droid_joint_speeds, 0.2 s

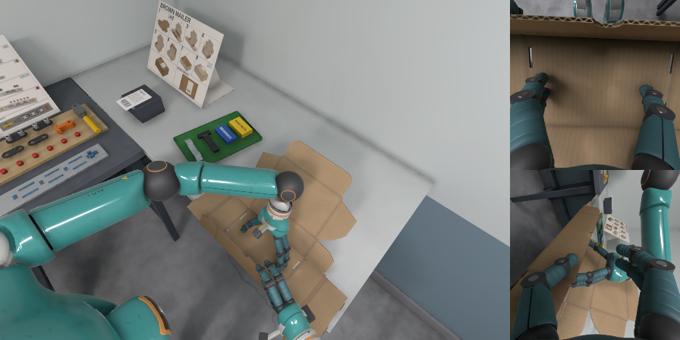R joints 20 53 -19 123 102 -38 -47, 400 -80 93, 30 93 -22, 8 21 97, 55, tips 0 -34 145, 12 38 147, -12 38 146. L joints 87 18 -62 57 90 -102 -35, 474 -6 18, -33 -1 -94, 1 100 -2, 126, tips 0 76 145, 12 -74 147, -12 -76 145. Torso joints 475. Base. Camera 240 -182 759, 44 41 -80, 70 -72 2

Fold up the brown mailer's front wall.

[-0.91, -0.05, 0.53, 0.27, 0.45, 0.04, -0.72, 0.52, 0.000, -0.007, 0.000, 0.000, 0.000, 0.000, 0.000, 0.000, 0.000, 0.00, 0.00, 0.00, -0.01, 0.00, 0.00, -0.01, 0.06, 0.000, 0.000, 0.000, 0.000, 0.000, 0.000, 0.000, 0.000, 0.000, 0.000, 0.000, 0.000, 0.00]
